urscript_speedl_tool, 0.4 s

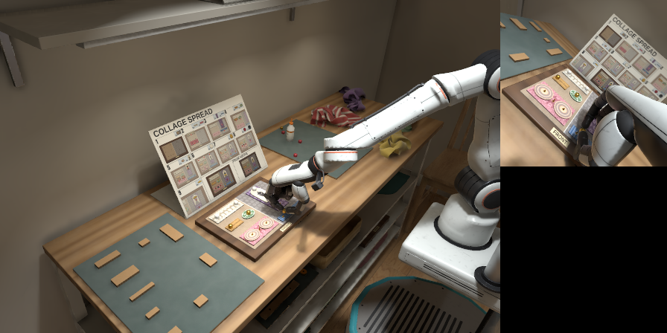R 129 745 894, 0 100 1, -87 0 50, 0, tips 24 52 154, 26 80 156, 9 64 89, -15 60 80, -31 59 72. Base. Camera 790, 1 54 84, 100 -3 0

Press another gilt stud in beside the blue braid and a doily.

speedl(in_tool([0.011, -0.001, 0.007, 0.00, 0.00, 0.00]), a=5)
rq_move(255)
set_thumb([0.000, 0.000, 0.000])
set_index([0.000, 0.000, 0.000])
set_middle([0.000, 0.000, 0.000])
set_ring([0.000, 0.000, 0.000])
set_little([0.000, 0.000, 0.000])
set_base([0.000, 0.000, 0.000])
